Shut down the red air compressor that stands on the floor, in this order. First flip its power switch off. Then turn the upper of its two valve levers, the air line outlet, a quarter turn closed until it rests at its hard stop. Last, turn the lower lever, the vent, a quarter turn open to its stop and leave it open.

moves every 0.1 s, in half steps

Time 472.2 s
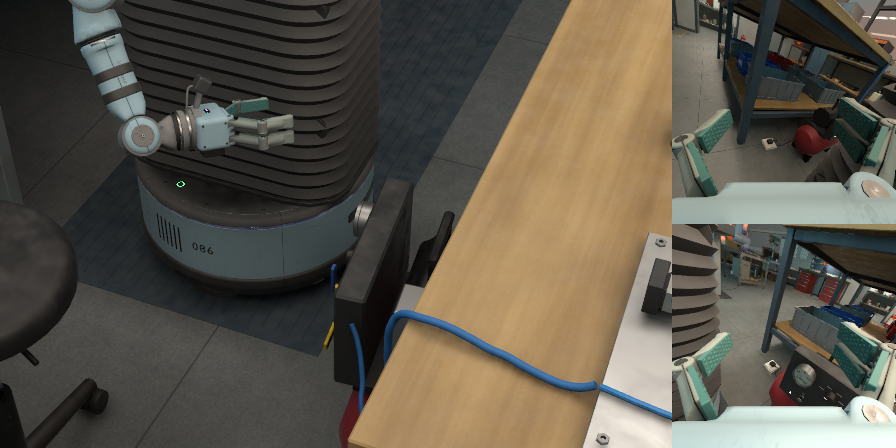C541 R480767621594507535535473410120e410714633 L544768759559507420426466442120e474716810

hold
R500500500500500500460
R501502498503500505460
R502504491511502511460
R503508487517504516500
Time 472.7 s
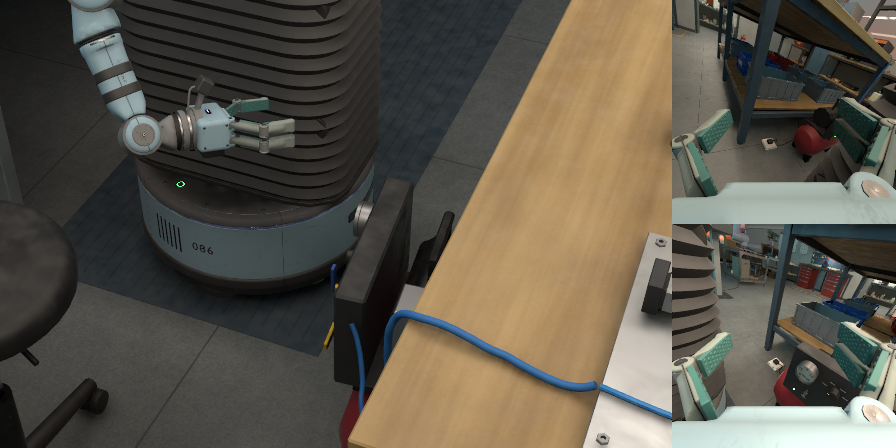C541 R480768620593510534536481409120e410714632 L544768759559507420426466442120e474716810

R504510482522508521500
R505512480525510522460
R505512480525510524460
R505512480523510523467
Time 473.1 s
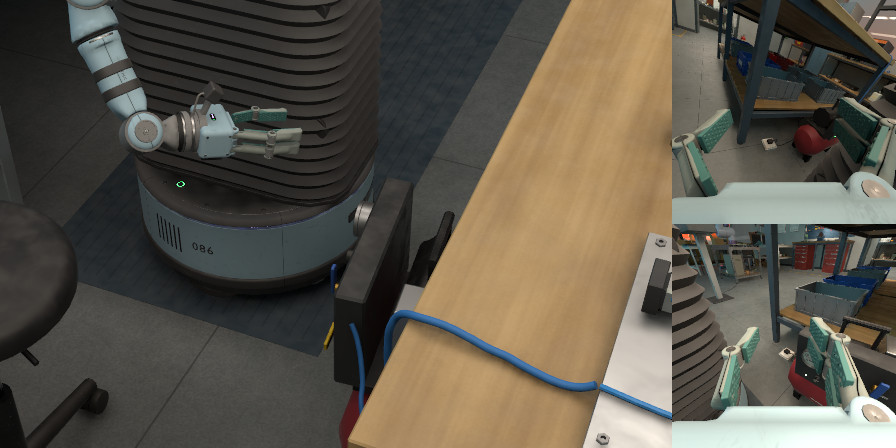C541 R481771616593520531531503405059e409712630 L544768759559507420426466442120e474716810

R503512481525512522500
R503510481525514522500
R505510480524516520500
R505512480524516520500
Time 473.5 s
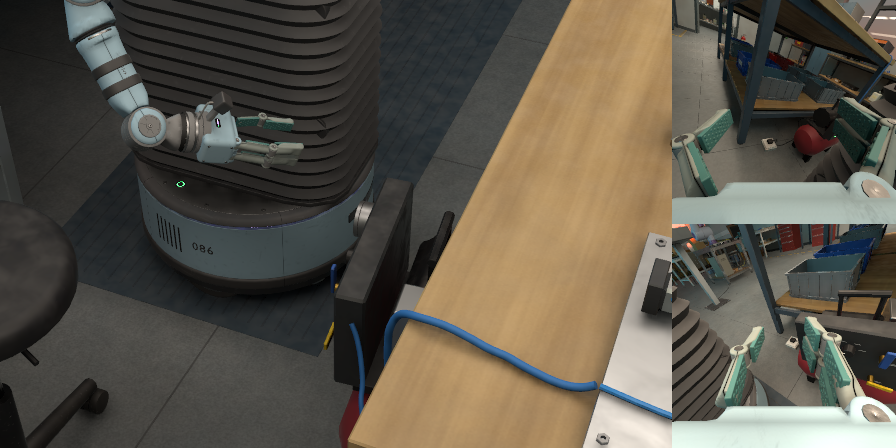C541 R482773612592529526519525405051e408709628 L544768759559507420426466442120e474716810

R505512480524518520500
R505510480524518519500
R503510479523520517500
R503512481523520517500
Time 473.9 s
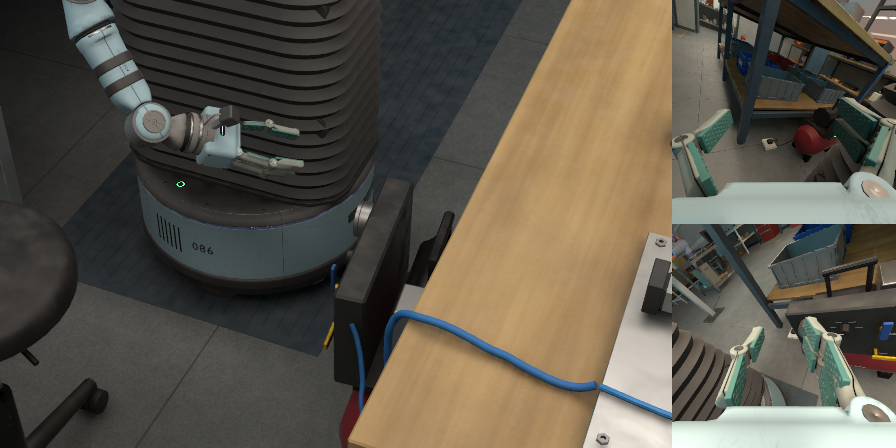C541 R483775607590538520502544410051e408708627 L544768759559507420426466442120e474716810

R503512481525522516500
R505510480524524514500
R505510480524524514500
R505512480524524512500
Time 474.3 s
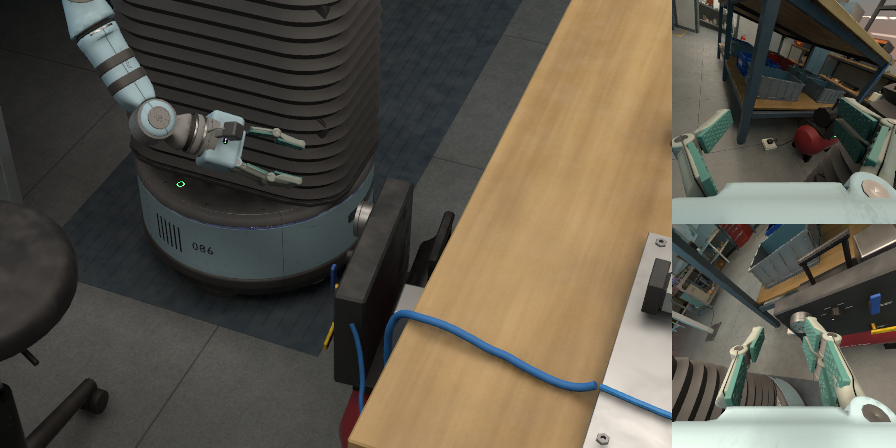C541 R484778603589545513482559421051e407707626 L544768759559507420426466442120e474716810

R505510480523526510500
R505510480523528510500
R503510481523528510500
R503510481523528508500
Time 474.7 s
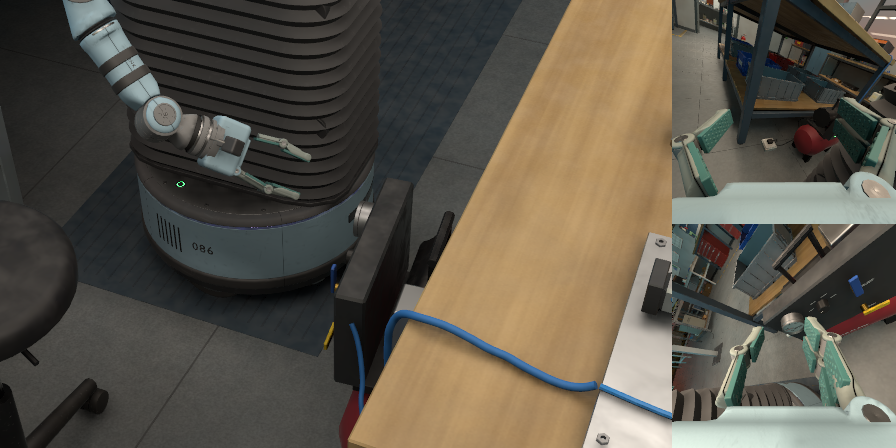C541 R485780599587550503462570439051e407707626 L544768759559507420426466442120e474716810

R503510481522528506500
R504510482522528505500
R506510482524528504500
R506508482524528504500
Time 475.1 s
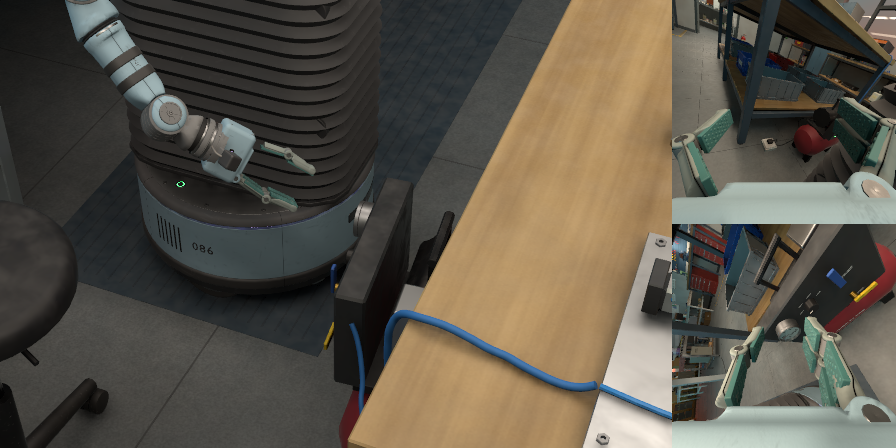C541 R486782595585553495449577461051e408708627 L544768759559507420426466442120e474716810

R503510481521530503500
R504510482521530501500
R504508482521530501500
R502506485519526501500
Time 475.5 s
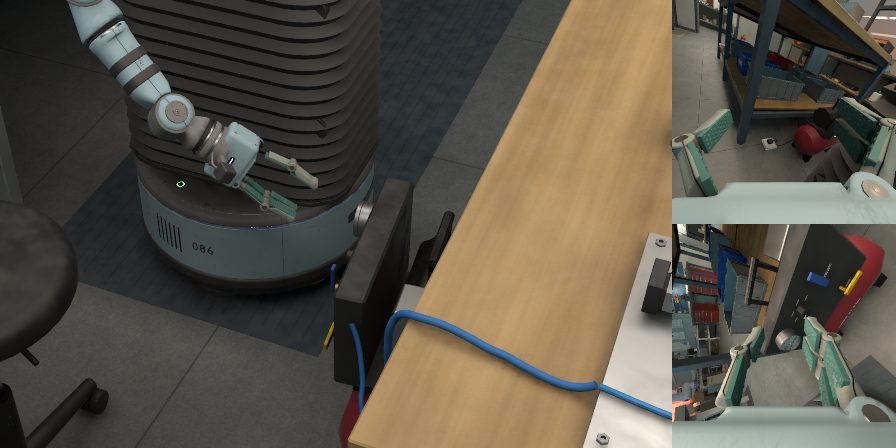C541 R487784591582555485443581486051e408709628 L544768759559507420426466442120e474716810

R501506487515520500500
R502504493508512500500
R501502498
R500500500500502500500
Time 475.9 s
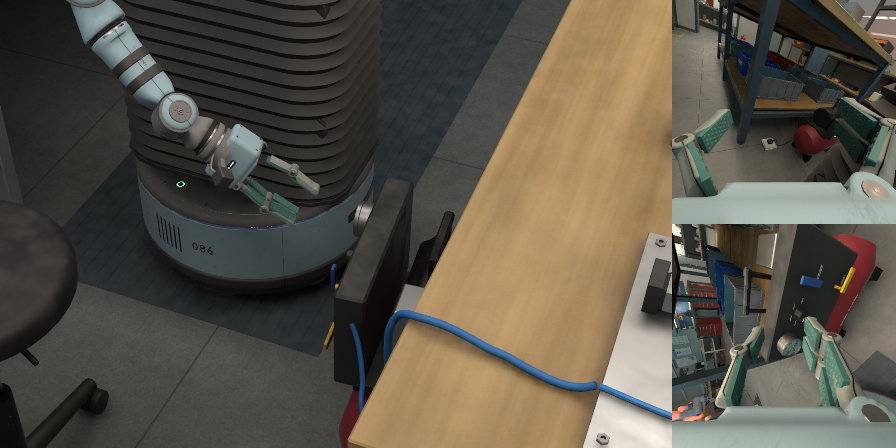C541 R487785590581556482442582495051e409710628 L544768759559507420426466442120e474716810

hold
hold
hold
hold
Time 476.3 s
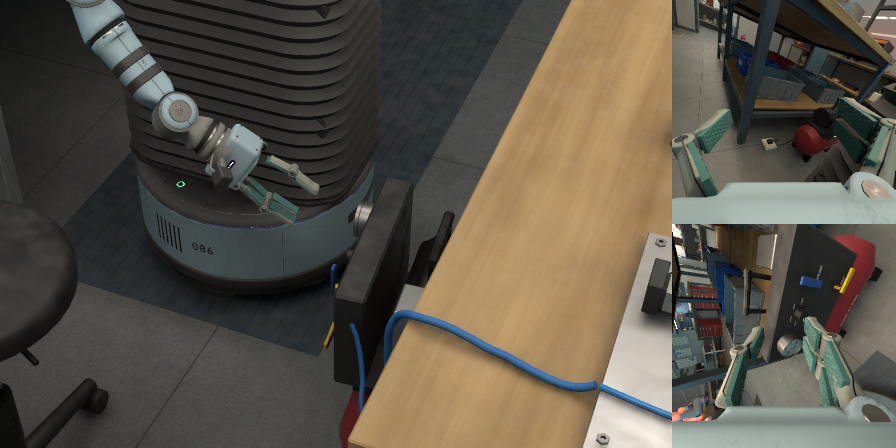C541 R487785590581556482442582495051e409710628 L544768759559507420426466442120e474716810

hold
R500502500 L500502500
R500510500e500510500 L500510500e500510500
R500524500e500524500 L500522500e501522502
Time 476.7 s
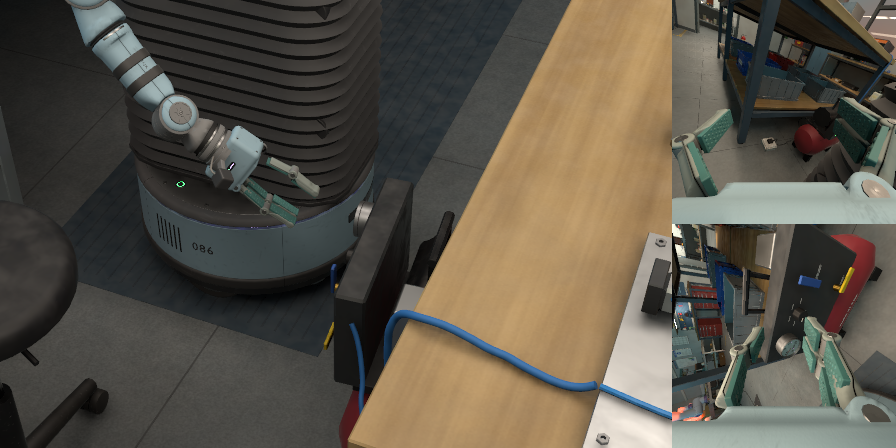C541 R487787590581556482442582495051e409711628 L544769759559507420426466442120e474717810

R500536500e500536500 L500536500e500536500
R500548500e505546503 L500548500e501546496
R500552500e505550503 L500552500e502550493
R500548500e502548501 L500548500e501548498
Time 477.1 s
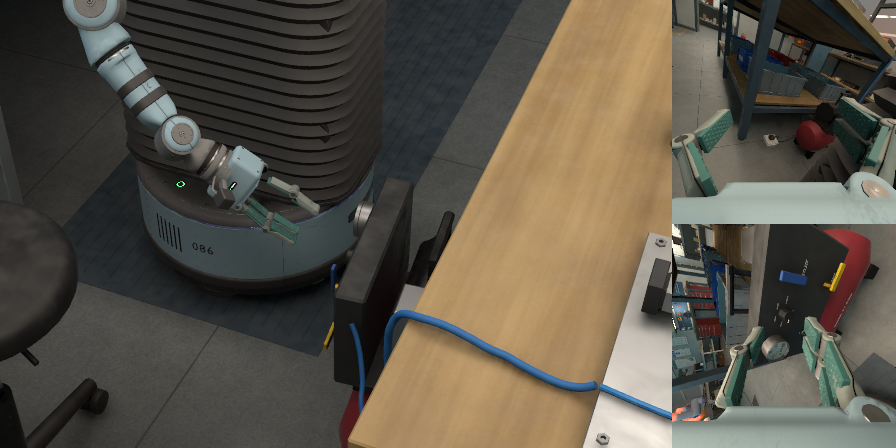C541 R487797590581556482443582495051e410721629 L544780759559507420426466442120e474726809

R500544500e499544498 L500544500e500544500
R500544500e500544500 L500544500e500544500
R500542500e499542498 L500542500e500542500
R500540500e499540498 L500540500e500540500
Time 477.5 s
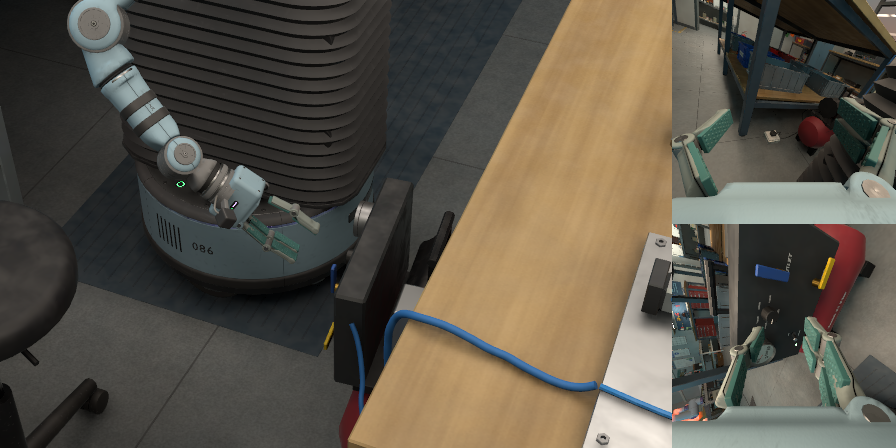C541 R487806590581556482442582495051e410730629 L544789759559507420426466442120e474736808

R500538500e498538499 L500538500e499538502
R500538500e498540499 L500538500e499540502
R500540500e498540499 L500540500e501540502
R500536500e497536497 L500536500e499538504
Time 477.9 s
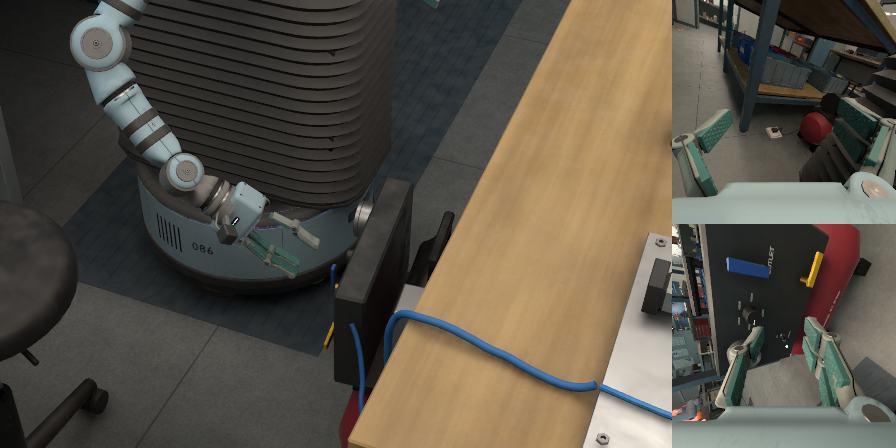C541 R487815590581556482442582495051e410739629 L544798759559507420426466442120e474744809

R500524500e492526494 L500524500e496528509
L500510500
hold
R500500500
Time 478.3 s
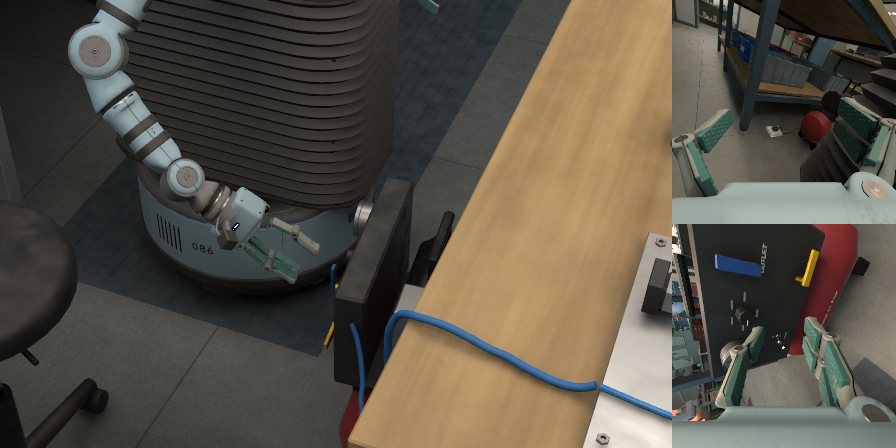C541 R487817590581556482442582495051e409742628 L544800759559507420426466442120e474748810

hold
hold
R514514513504502499500
R528528528508504498500
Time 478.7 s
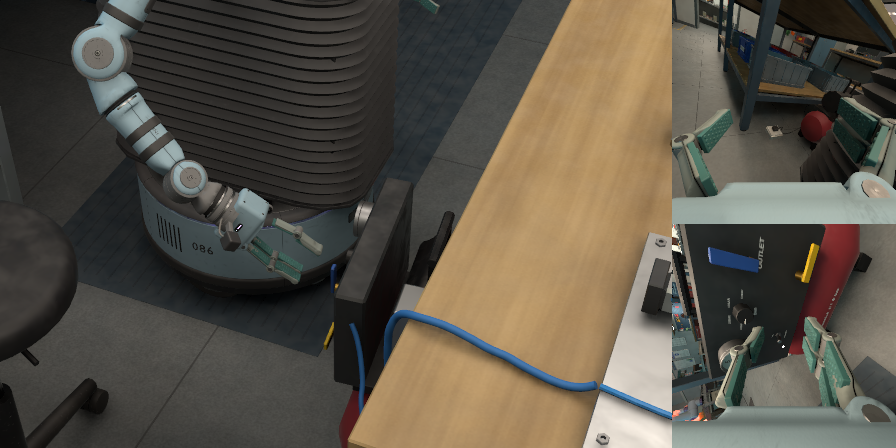C541 R489819592581556482443582497051e410744629 L544800759559507420426466442120e474748810

R541538539510508497500
R549544545512508499500
R551546542513506501500
R546542533511504503500
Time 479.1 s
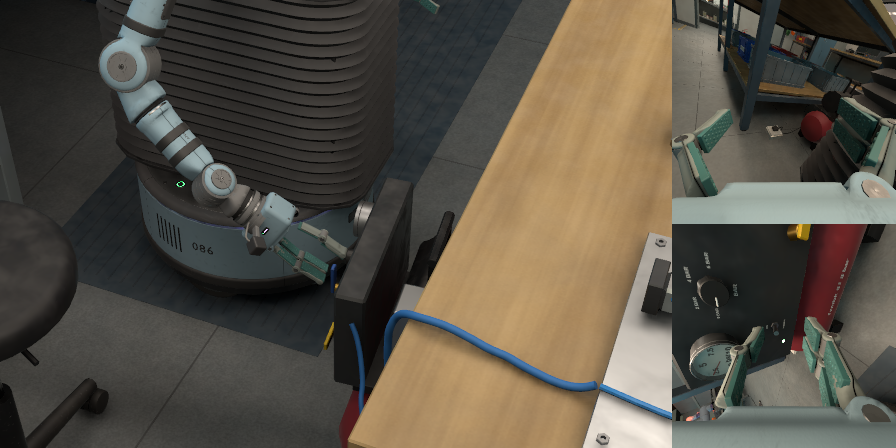C541 R500828600581556482444583507051e418754638 L544800759559507420426466442120e474748810

R540534516506502507500
R532528502502502508500
R518524497502504508500
R506524498503506505500
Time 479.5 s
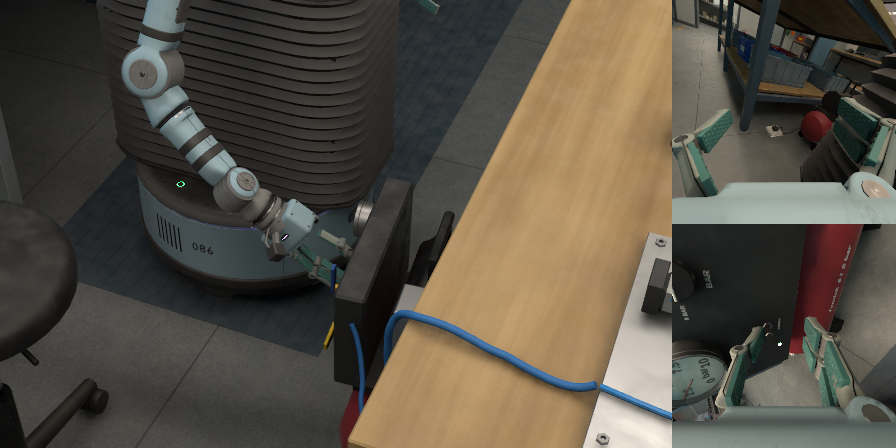C541 R506834601578560481441580511051e427759641 L544800759559507420426466442120e474748810

R500522500505506505500
R499522502505504505500
hold
R498514501
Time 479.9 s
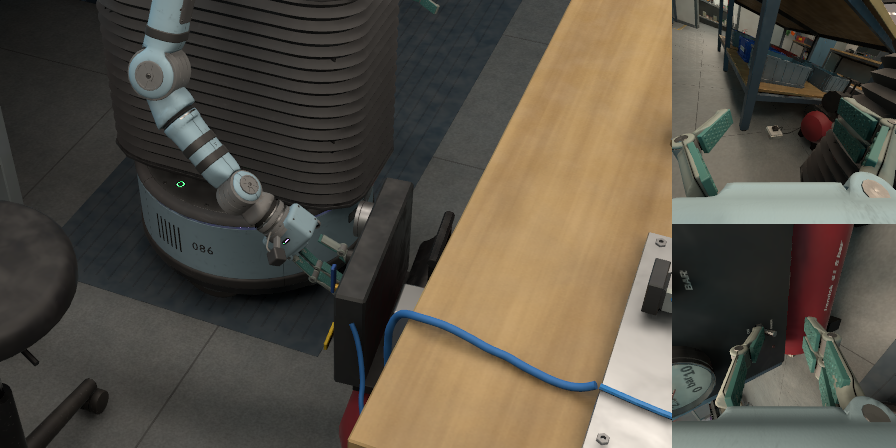C541 R506837602576562481440579514051e429760641 L544800758559507420426466442120e474748810

hold
hold
hold
hold
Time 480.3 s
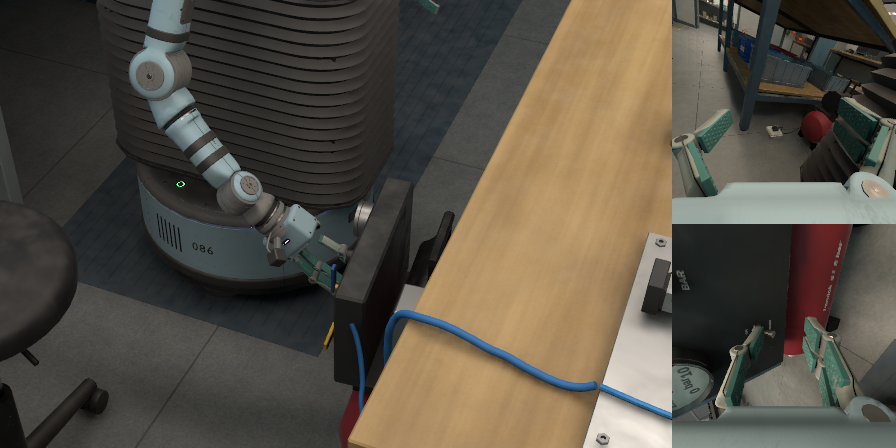C541 R506837602576562481440579514051e430760641 L544800759559507420426466442120e474748810

R483486498504502499500
R466468497506502498500
R454454483500496500500
R451444465495492503500
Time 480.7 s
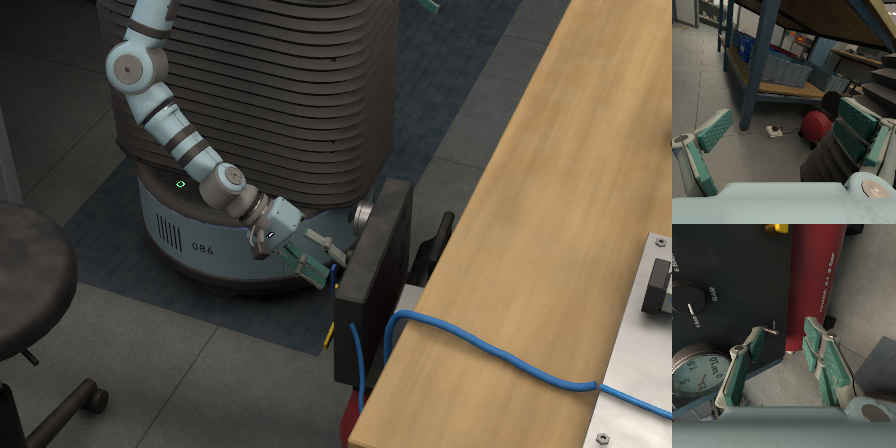C541 R498830599576563483439578514051e421755639 L544800759559507420426466442120e474748810

R463436446493490504500
R476430432491490505500
R487434427489494505500
R496442433491498505500
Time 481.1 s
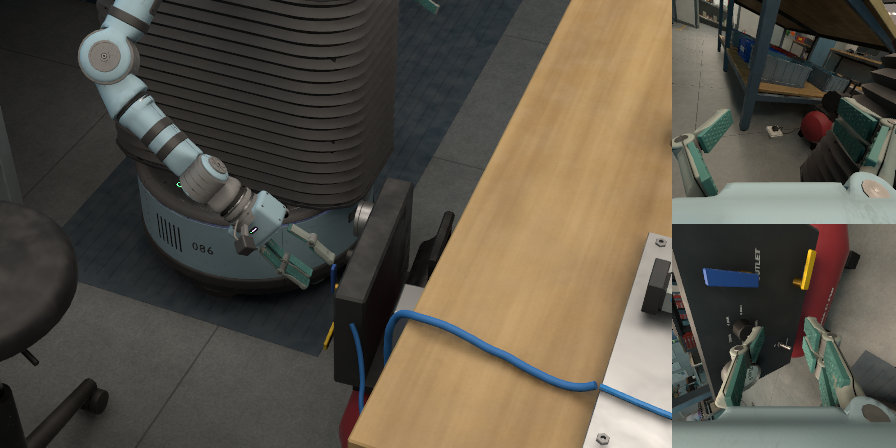C541 R493816585574565483435576506051e413743625 L544800759559507420426466442120e474748810

R511458447499508498500
R525476460506516490500
R525488470506518490500
R517496477504514493500
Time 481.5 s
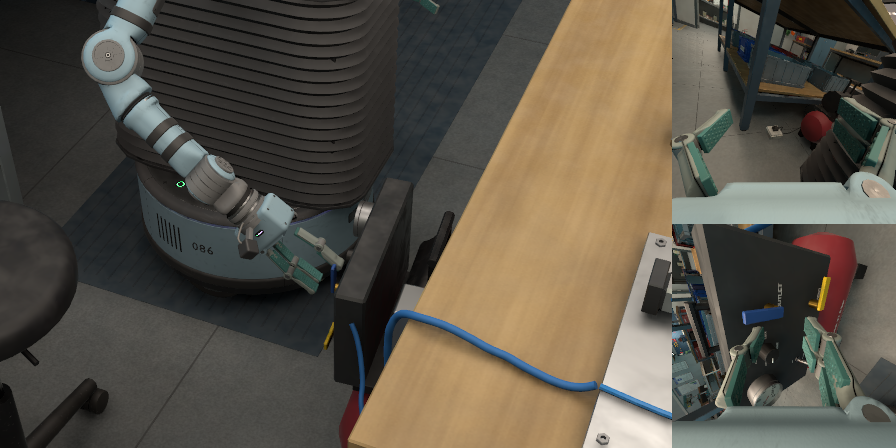C541 R497812577575562478439578514051e415741621 L544800758559507420426466442120e474748810

R504498476501510496500
R496496476498508501500
R489494476499508502500
R487492466500512500500
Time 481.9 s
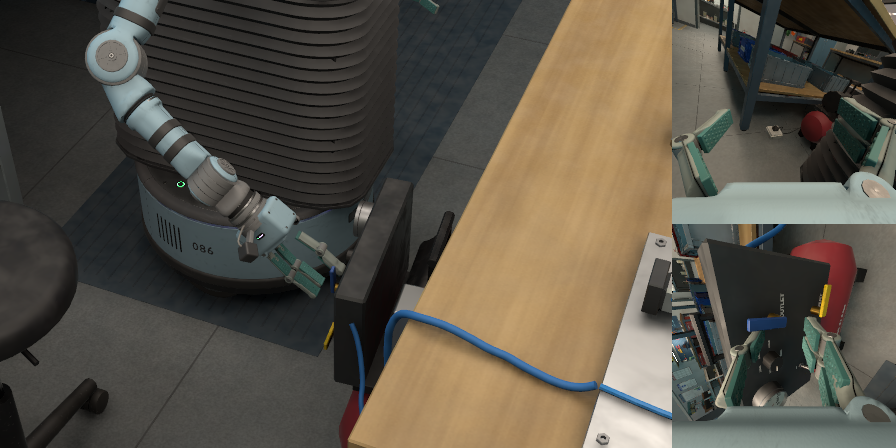C541 R497811574574563475440578517050e417741620 L544800759560507420426466442120e473748810

R484498463505518497500 L500498500
R481508461507524496500 L500498500
R481518466511528495500
R482526470513532494500
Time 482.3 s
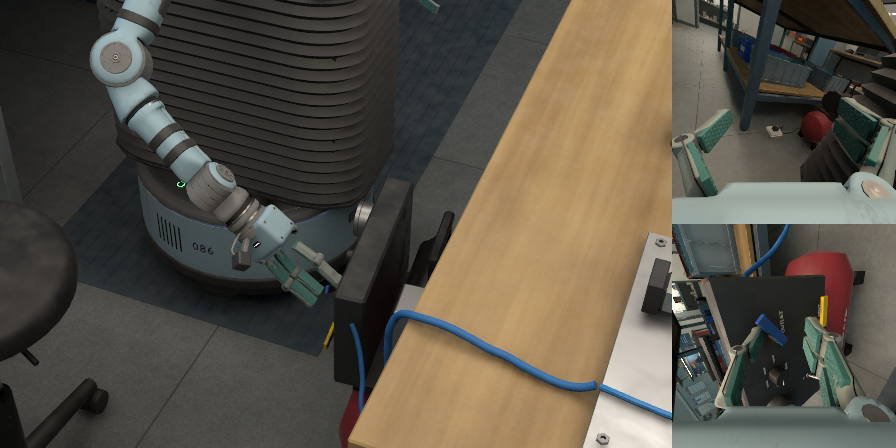C541 R496812568573562470446579530052e419742620 L544800759559507420426466442120e474748810

R482530478513530494500
R482532486511524495500
R483534490510520497500
R484534494508516500500
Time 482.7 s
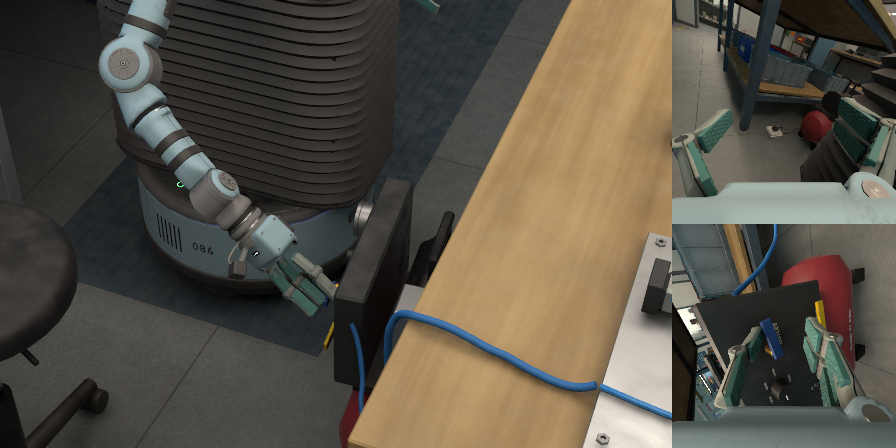C541 R496816566571560464454579541053e421746622 L544800759559507420426466442120e474748810

R482526496507510502500
R485520498
R483520498505504503507
L499498496
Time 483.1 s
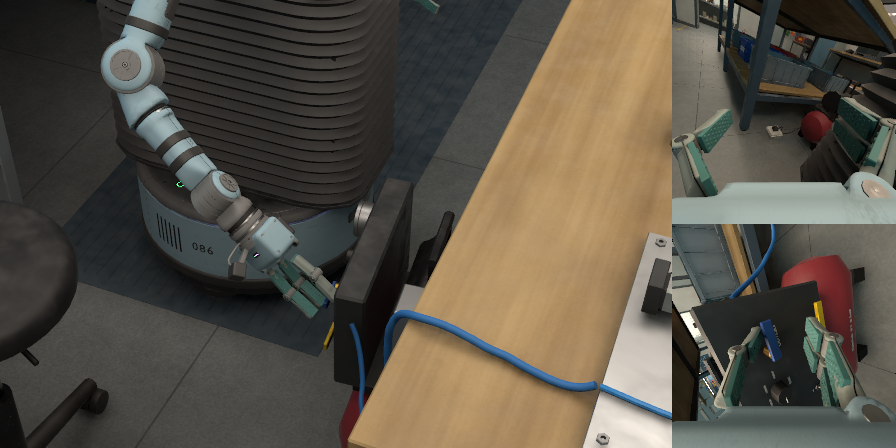C541 R496816566571560463455579542054e422747623 L544800759559507420426466442120e474748810

hold
hold
hold
R471504501504498507500
R460492505503492512490
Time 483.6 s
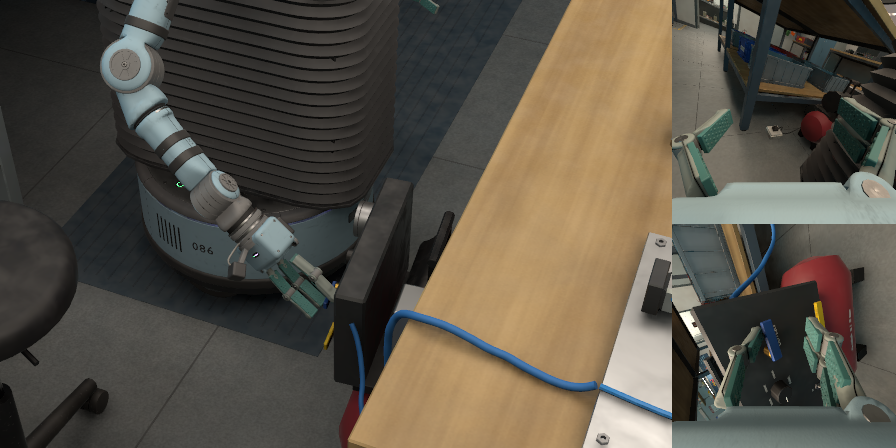C541 R495816566571561464453578541053e421746622 L544800759560507420426466442120e474748810

R451500509505496511500
R449516511508506506500
R475530500512516499460
R492544492514526496460
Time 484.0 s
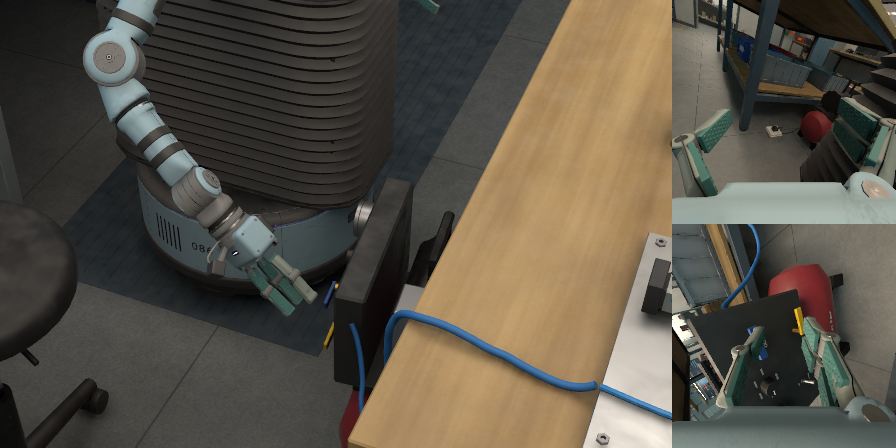C541 R486818567567566465452574547043e417743622 L544800758559507420426466442120e474748810

R501548489515530494460
R503550489515530494474
R501550487515530496500
R499552488516532498500
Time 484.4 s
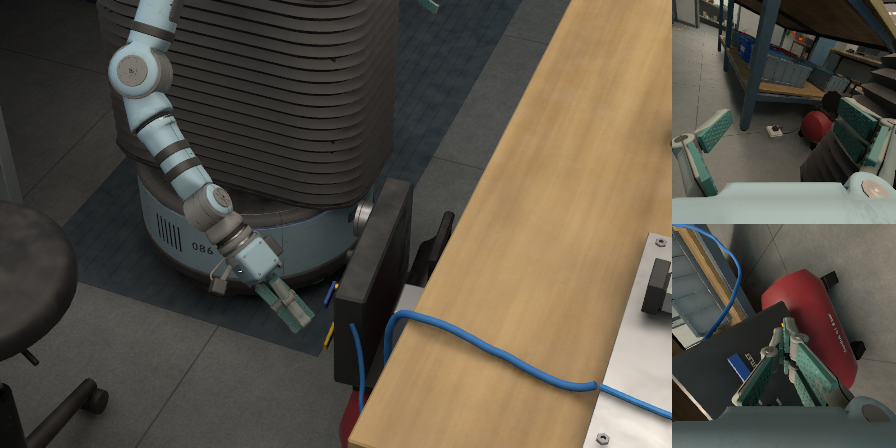C541 R488828565562567459467570564000e426750626 L544800759560507420426466442120e474748810

R498552486516532500500
R498550486516534500500
R503548487516534500500
R510542489516532500500
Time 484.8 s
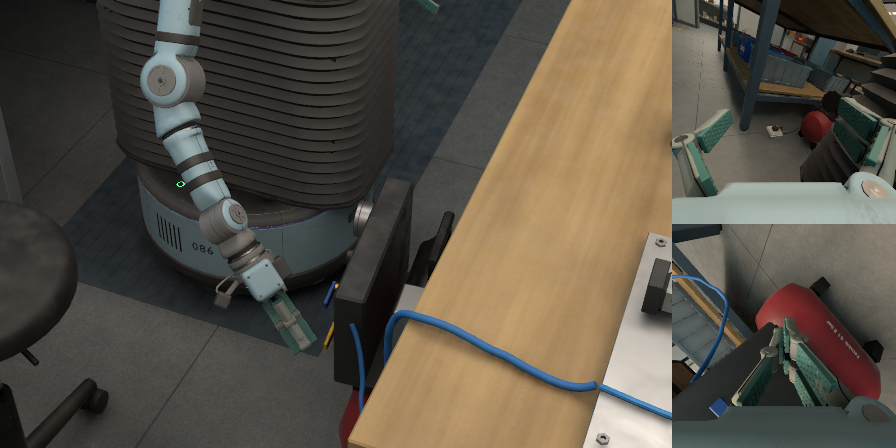C541 R488839562552571454485561578000e439755627 L544800759559507420426466442120e474748810

R520532489516530500500
R527518491514524498500
R525502491508512498500
R519488493501498496500
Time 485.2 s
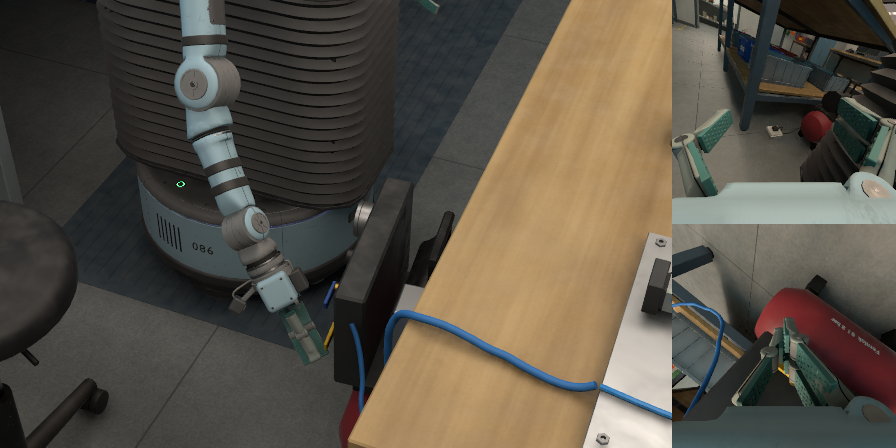C541 R493842560546575453500554584000e451755625 L544800759559507420426466442120e474748810

R512480493499488496500
R514470492497482495500
R517462495496478493500
R520458499496474493500
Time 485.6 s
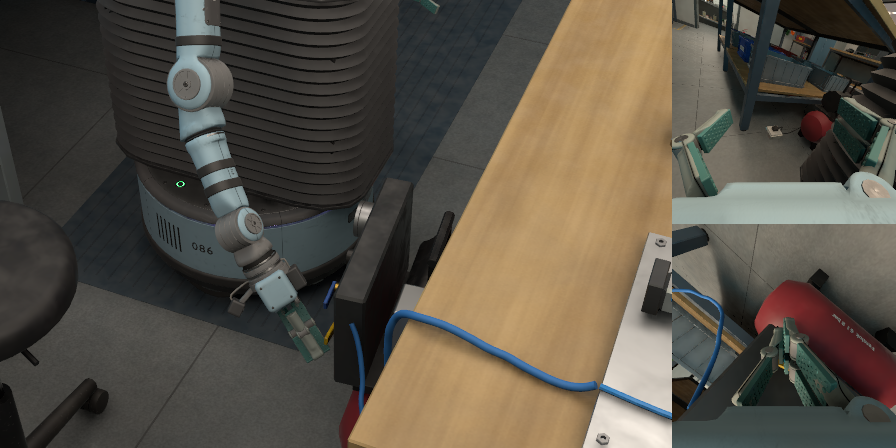C541 R493839560553574458491554584000e447753623 L544799758559507420426466442120e474748810

R524458506496474493500
R526460512496474493500
R527464518495476491500
R526470520498478492500
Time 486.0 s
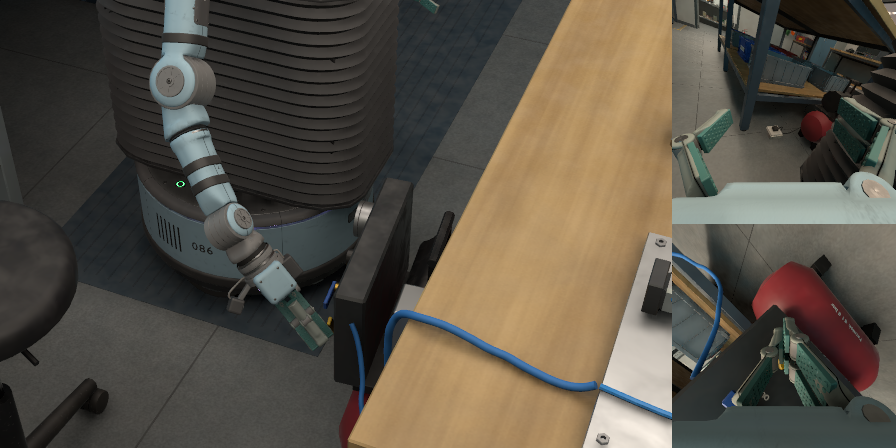C541 R495833562561572467477556579000e441752622 L544799758559507420426466442120e474748810

R525476522500484494500
R523480523500488494500
R518486520500492494500
R513490517
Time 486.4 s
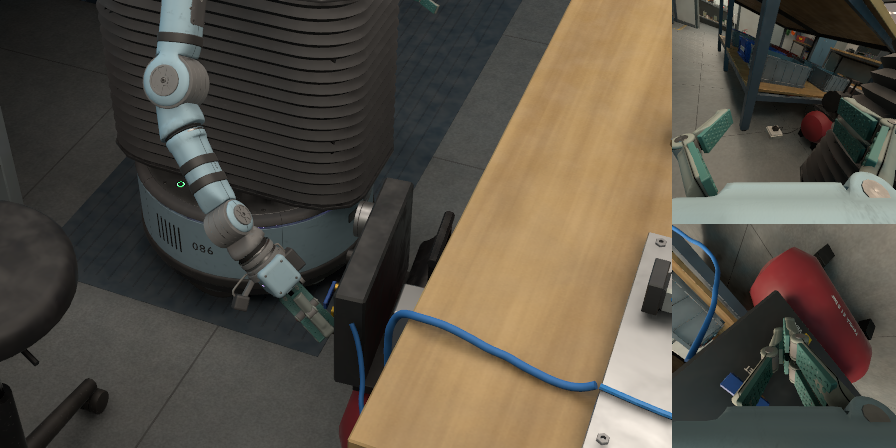C541 R497831564565570471472558577000e439751622 L544799758560507420426466442120e474748810

hold
hold
hold
R510492514
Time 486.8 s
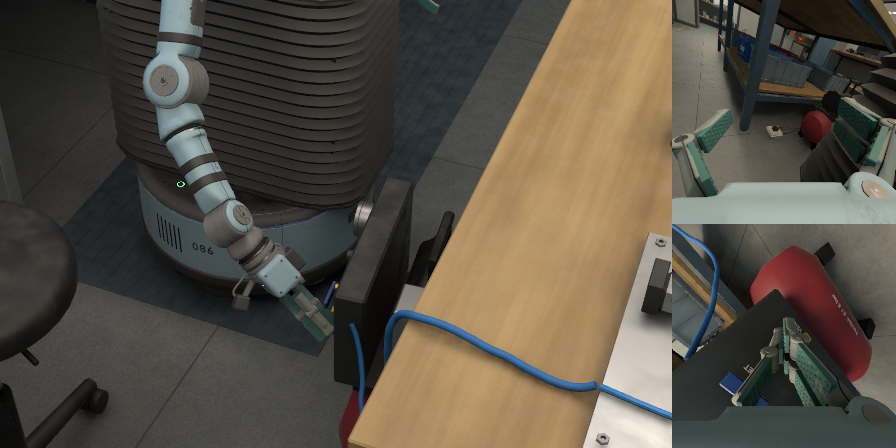C541 R497831564565570471472558576000e439751622 L544799758559507420426466442120e474748810

hold
hold
R490490503500496500500
R468486496497492505540
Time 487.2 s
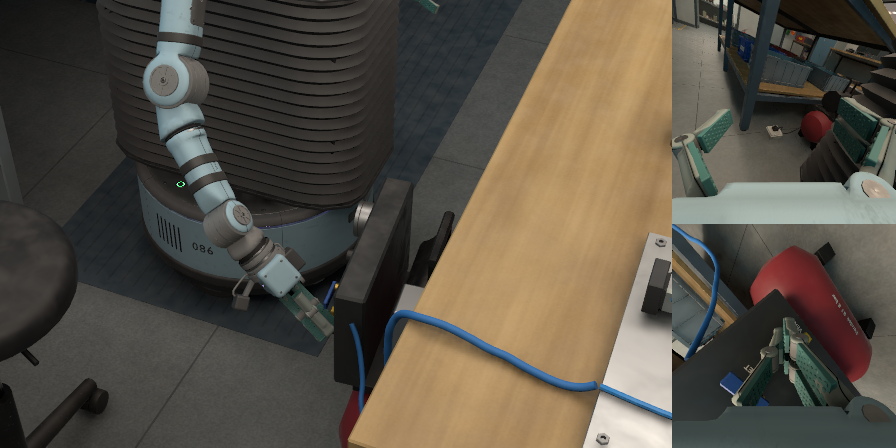C541 R497831563565570471471558576000e439751622 L544800758559507420426466442120e474748810

R445482504494484510540
R436478515491476513540
R442476524491472513540
R451472527493470512540
